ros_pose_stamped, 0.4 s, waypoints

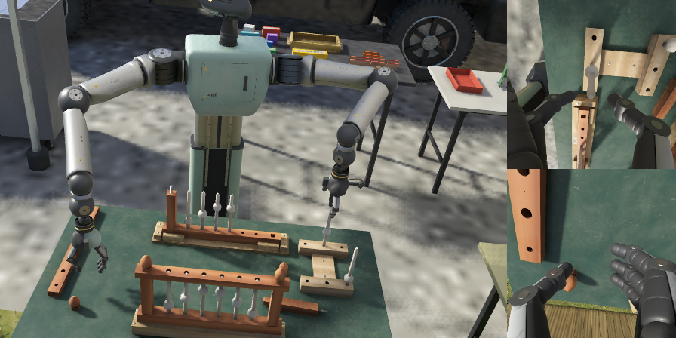R 560 -479 866, 17 3 -99, -16 99 1, 49, tips 0 -34 145, 23 33 147, 0 33 147, -23 33 147. L 449 365 1003, -1 0 -100, 98 -18 -1, 42, tips 0 30 145, 23 -101 131, 0 -29 146, -23 -100 131. Base. Camera 1878 -232 2199, -80 17 -57, 14 99 9
right_pose: {position: {x: 0.5597, y: -0.4794, z: 0.8655}, orientation: {x: -0.080, y: 0.993, z: 0.010, w: 0.086}}
right_gripper: {position: 0.0490}
right_thumb: {thumb_x: 0.0000, thumb_y: -0.0341, thumb_z: 0.1447}
right_index: {index_x: 0.0230, index_y: 0.0325, index_z: 0.1465}
right_middle: {middle_x: 0.0000, middle_y: 0.0326, middle_z: 0.1467}
right_ring: {ring_x: -0.0230, ring_y: 0.0329, ring_z: 0.1467}
left_pose: {position: {x: 0.4492, y: 0.3650, z: 1.0027}, orientation: {x: -0.767, y: -0.641, z: 0.005, w: 0.004}}
left_gripper: {position: 0.0417}
left_thumb: {thumb_x: 0.0000, thumb_y: 0.0305, thumb_z: 0.1446}
left_index: {index_x: 0.0230, index_y: -0.1006, index_z: 0.1311}
left_middle: {middle_x: 0.0000, middle_y: -0.0290, middle_z: 0.1463}
left_ring: {ring_x: -0.0230, ring_y: -0.1005, ring_z: 0.1311}
base: {forward: 0.0000, left: 0.0000, turn_left: 0.000}

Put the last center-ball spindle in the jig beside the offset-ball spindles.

right_pose: {position: {x: 0.5601, y: -0.4798, z: 0.8648}, orientation: {x: -0.080, y: 0.993, z: 0.010, w: 0.086}}
right_gripper: {position: 0.0492}
right_thumb: {thumb_x: 0.0000, thumb_y: -0.0345, thumb_z: 0.1448}
right_index: {index_x: 0.0230, index_y: 0.0328, index_z: 0.1466}
right_middle: {middle_x: 0.0000, middle_y: 0.0329, middle_z: 0.1468}
right_ring: {ring_x: -0.0230, ring_y: 0.0327, ring_z: 0.1468}
left_pose: {position: {x: 0.4485, y: 0.3661, z: 0.9248}, orientation: {x: -0.767, y: -0.641, z: 0.002, w: 0.005}}
left_gripper: {position: 0.0421}
left_thumb: {thumb_x: 0.0000, thumb_y: 0.0290, thumb_z: 0.1445}
left_index: {index_x: 0.0230, index_y: -0.1033, index_z: 0.1284}
left_middle: {middle_x: 0.0000, middle_y: -0.0276, middle_z: 0.1463}
left_ring: {ring_x: -0.0230, ring_y: -0.1035, ring_z: 0.1281}
base: {forward: 0.0000, left: 0.0001, turn_left: 0.000}
